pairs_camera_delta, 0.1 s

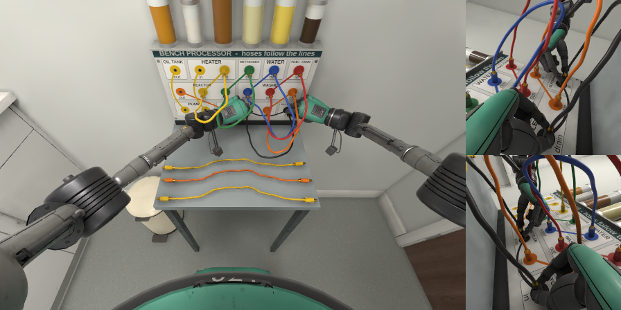R 212 -158 725, -38 -20 90, -82 -38 -43, 1, tips 15 34 125, 16 55 126, 7 45 63, -10 43 56, -22 42 51. L 49 -155 725, 37 -20 91, -82 39 42, 1, tips 14 -35 124, 17 -57 125, 7 -45 63, -10 -43 56, -22 -42 51. Base. Head 0 50. Camera 579, 0 -60 -80

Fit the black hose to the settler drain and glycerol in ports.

R: position x=+0 y=+0 z=+2 rotation rx=-0.1 ry=+0.3 rz=+0.3 grip=-1 thumb thumb_x=+2 thumb_y=+28 thumb_z=-11 index index_x=+4 index_y=-24 index_z=-11 middle middle_x=+0 middle_y=+0 middle_z=+0 ring ring_x=+0 ring_y=+0 ring_z=+0 little little_x=+1 little_y=-1 little_z=+1 | L: position x=+0 y=+0 z=+2 rotation rx=-0.4 ry=-0.2 rz=+0.1 grip=-1 thumb thumb_x=+3 thumb_y=-25 thumb_z=-10 index index_x=+3 index_y=+21 index_z=-10 middle middle_x=+0 middle_y=+0 middle_z=+1 ring ring_x=+0 ring_y=+0 ring_z=+0 little little_x=+1 little_y=+0 little_z=+1 | base forward=+0 left=+0 turn_left=+0.0
